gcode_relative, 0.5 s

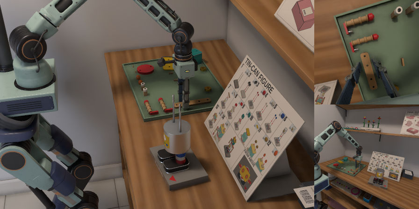R 572 -45 34, 0 0 -100, -6 100 0, 42. Base. Camera 222 -1551 1012, 14 83 -54, 98 -18 -4

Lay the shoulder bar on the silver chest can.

G91 G1 X0.9 Y-0.1 Z-0.7 A0.0 B0.0 C0.0 S2.2
